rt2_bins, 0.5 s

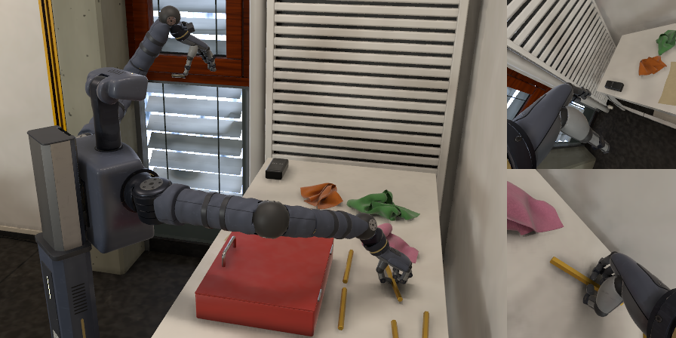R 608 -614 802, 0 0 -100, 79 -62 0, 2, tips 18 33 107, 19 57 108, 7 45 63, -10 43 56, -22 41 51. L 543 281 1270, 0 0 -100, -100 0 0, 96, tips 15 12 123, 21 -106 124, 4 -106 125, -13 -107 122, -28 -104 102. Base. Camera -597 -1512 1747, 57 73 -38, 79 -61 0

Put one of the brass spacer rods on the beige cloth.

0 128 128 141 128 128 128 255 129 129 127 129 127 127 128 128 128 128 128 128 128 128 128 128 128 128 128 128 128 0 128 128 128 128 128 128 128 128 128 128 128 128 128 128 128 128 128 128
